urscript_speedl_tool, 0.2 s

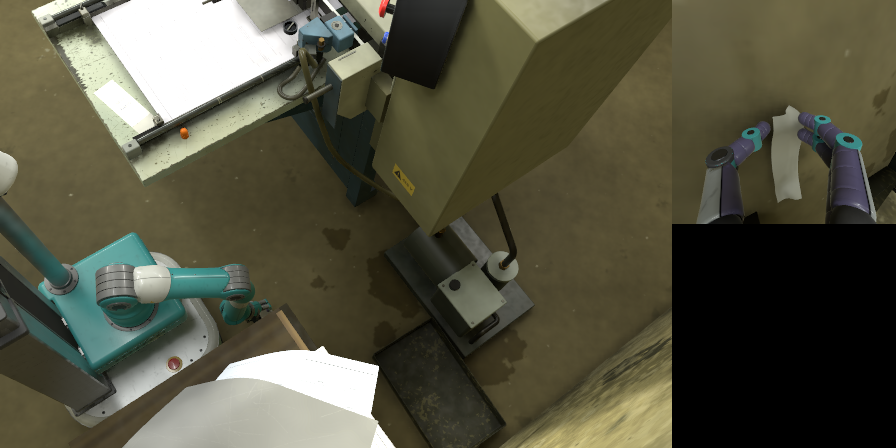R -75 2136 609, 34 90 25, 73 -43 54, 28, tips 0 -22 123, 10 21 123, -10 20 123. Camera 2163, 8 91 40, 100 -8 0

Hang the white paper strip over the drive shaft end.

speedl(in_tool([0.000, 0.000, 0.000, 0.00, 0.00, 0.00]), a=5)
rq_move(215)
set_thumb([0.000, 0.015, 0.000])
set_index([0.000, -0.015, 0.000])
set_middle([0.000, -0.011, 0.002])
